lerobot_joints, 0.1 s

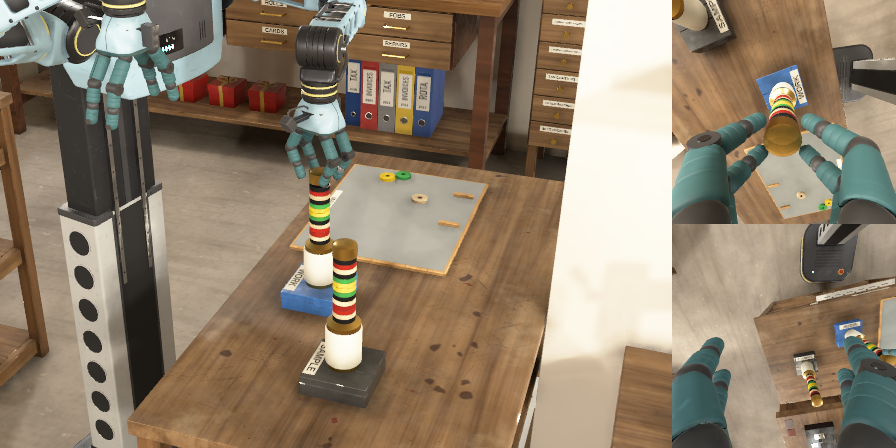R joints 171 82 -138 115 -67 115 124, 343 -379 452, 0 0 -100, 0 100 0, 112, tips 19 -66 131, 19 66 131, -19 66 131, -19 -66 131. L joints 90 -1 -91 71 90 -89 64, 469 -78 256, 0 0 -100, -99 14 0, 33, tips 18 24 130, 19 -25 131, -19 -24 131, -19 24 131. Torso joints 874. Base. Camera 1265 -1345 953, -45 76 -47, 85 52 1
{"right_j1.pos": 171.0, "right_j2.pos": 81.9, "right_j3.pos": -138.5, "right_j4.pos": 114.9, "right_j5.pos": -67.4, "right_j6.pos": 115.0, "right_j7.pos": 123.6, "right_grip.pos": 100, "right_thumb_x.pos": 18.6, "right_thumb_y.pos": -65.9, "right_thumb_z.pos": 131.1, "right_index_x.pos": 18.6, "right_index_y.pos": 65.8, "right_index_z.pos": 131.2, "right_middle_x.pos": -18.6, "right_middle_y.pos": 65.8, "right_middle_z.pos": 131.2, "right_ring_x.pos": -18.6, "right_ring_y.pos": -65.7, "right_ring_z.pos": 131.2, "left_j1.pos": 89.9, "left_j2.pos": -0.9, "left_j3.pos": -90.7, "left_j4.pos": 70.6, "left_j5.pos": 90.3, "left_j6.pos": -89.1, "left_j7.pos": 63.6, "left_grip.pos": 29, "left_thumb_x.pos": 18.4, "left_thumb_y.pos": 24.2, "left_thumb_z.pos": 130.4, "left_index_x.pos": 18.6, "left_index_y.pos": -24.6, "left_index_z.pos": 130.9, "left_middle_x.pos": -18.6, "left_middle_y.pos": -24.3, "left_middle_z.pos": 130.7, "left_ring_x.pos": -18.6, "left_ring_y.pos": 24.2, "left_ring_z.pos": 130.7, "t1.pos": 874.0, "forward.pos": 0.0, "left.pos": 0.0, "turn_left.pos": 0.0}

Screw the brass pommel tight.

{"right_j1.pos": 171.0, "right_j2.pos": 81.7, "right_j3.pos": -138.4, "right_j4.pos": 114.8, "right_j5.pos": -67.2, "right_j6.pos": 115.0, "right_j7.pos": 123.6, "right_grip.pos": 100, "right_thumb_x.pos": 18.6, "right_thumb_y.pos": -65.8, "right_thumb_z.pos": 131.2, "right_index_x.pos": 18.6, "right_index_y.pos": 65.7, "right_index_z.pos": 131.2, "right_middle_x.pos": -18.6, "right_middle_y.pos": 65.7, "right_middle_z.pos": 131.2, "right_ring_x.pos": -18.6, "right_ring_y.pos": -65.7, "right_ring_z.pos": 131.2, "left_j1.pos": 90.7, "left_j2.pos": -0.7, "left_j3.pos": -91.5, "left_j4.pos": 70.8, "left_j5.pos": 91.3, "left_j6.pos": -88.5, "left_j7.pos": 96.1, "left_grip.pos": 29, "left_thumb_x.pos": 18.3, "left_thumb_y.pos": 24.0, "left_thumb_z.pos": 130.4, "left_index_x.pos": 18.6, "left_index_y.pos": -24.6, "left_index_z.pos": 131.0, "left_middle_x.pos": -18.6, "left_middle_y.pos": -24.3, "left_middle_z.pos": 130.7, "left_ring_x.pos": -18.6, "left_ring_y.pos": 24.0, "left_ring_z.pos": 130.7, "t1.pos": 873.0, "forward.pos": 0.1, "left.pos": -0.1, "turn_left.pos": 0.0}
